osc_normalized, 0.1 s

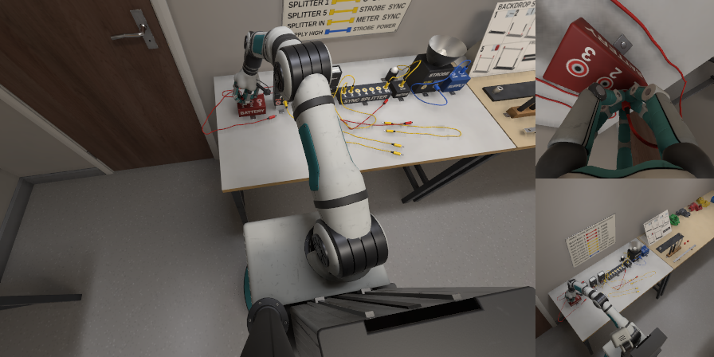R 751 163 827, 3 29 -96, 17 94 29, 7, tips 0 -11 143, 10 -3 142, 8 9 143, -7 9 143, -10 -3 142. Base. Camera 2 176 1539, 44 -7 -89, -17 -99 0

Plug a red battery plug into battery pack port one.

[0.000, -0.001, 0.002, 0.000, 0.000, 0.000, 0.76, 0.000, 0.000, 0.000, 0.000, 0.000, 0.000, 0.000, 0.000, 0.000, 0.000, 0.000, 0.000, 0.000, 0.000, 0.000, 0.000, 0.000, 0.000]
